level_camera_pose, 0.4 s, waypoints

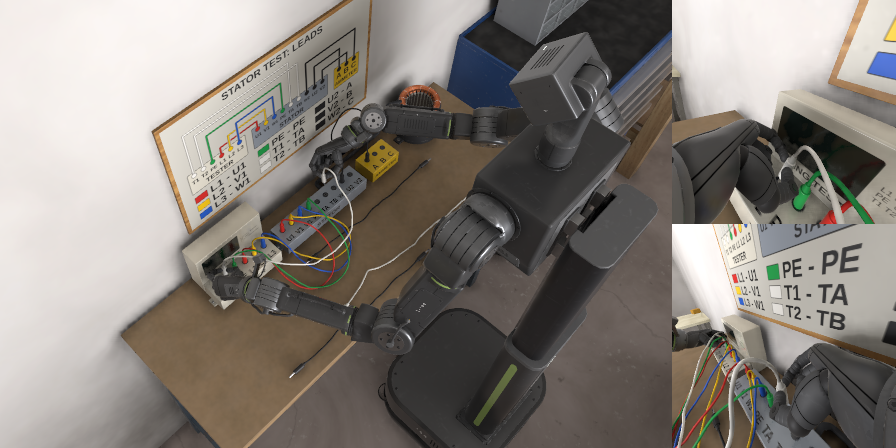R -27 1392 1005, -18 69 -70, -97 0 26, 2, tips 15 28 91, 15 48 92, 5 37 53, -8 36 47, -18 35 43. L -272 1461 770, -22 61 76, 96 -1 28, 2, tips 14 -28 90, 18 -47 92, 6 -38 52, -9 -37 47, -19 -35 43. Base. Camera 2383, 0 85 53, 100 -1 0
R493848501482569430403500526002t500500500i500500500m500500500r500500500l500500500 L432865443478561576596499528002t500500500i500500500m500500500r500500500l500500500 B500500500

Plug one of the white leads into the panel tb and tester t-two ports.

R493848501482569430403500526000t503524481i505479483 L432866442479566573596499528001t503488494i499510493r500500499
